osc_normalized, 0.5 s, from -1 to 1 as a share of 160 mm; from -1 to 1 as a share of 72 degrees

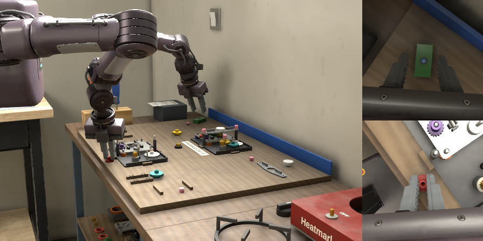R 318 33 40, 11 32 -94, 94 -34 0, 10. L 708 447 75, 33 27 -91, 64 -77 0, 40. Base. Camera 222 -1383 487, 21 95 -24, 98 -22 -1

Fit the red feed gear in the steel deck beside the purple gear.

[0.009, 0.017, 0.197, 0.000, 0.000, 0.000, 1.00, 0.000, 0.000, 0.000, 0.000, 0.000, 0.000, 0.28, 0.000, 0.000, 0.000]
